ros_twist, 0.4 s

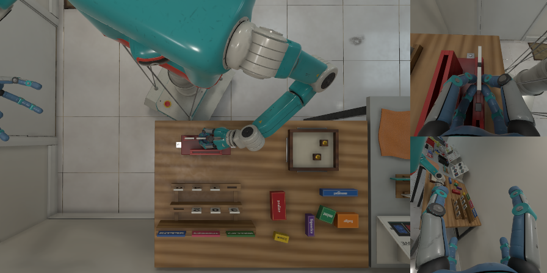R 406 -145 454, 10 98 -15, 99 -12 -10, 126, tips 0 -73 123, 72 0 123, 0 72 123, -72 0 123. L 254 254 58, 38 -67 -64, -37 -74 55, 15, tips 0 15 122, 13 0 123, 0 -13 123, -13 0 123. Base. Camera 253 265 1048, -1 -1 -100, -49 87 0

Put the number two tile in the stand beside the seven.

right_twist: {linear: {x: 0.000, y: 0.000, z: 0.000}, angular: {x: 0.00, y: 0.00, z: 0.00}}
right_gripper: {position: 0.126}
right_thumb: {thumb_x: 0.000, thumb_y: 0.000, thumb_z: 0.000}
right_index: {index_x: 0.000, index_y: 0.000, index_z: 0.000}
right_middle: {middle_x: 0.000, middle_y: 0.000, middle_z: 0.000}
right_ring: {ring_x: 0.000, ring_y: 0.000, ring_z: 0.000}
left_twist: {linear: {x: -0.003, y: -0.002, z: 0.051}, angular: {x: 0.00, y: 0.00, z: 0.00}}
left_gripper: {position: 0.034}
left_thumb: {thumb_x: 0.000, thumb_y: 0.017, thumb_z: 0.000}
left_index: {index_x: 0.022, index_y: 0.000, index_z: 0.000}
left_middle: {middle_x: 0.000, middle_y: -0.022, middle_z: 0.000}
left_ring: {ring_x: -0.022, ring_y: 0.000, ring_z: 0.000}
cmd_vel: {linear: {x: 0.000, y: 0.000}, angular: {z: 0.000}}
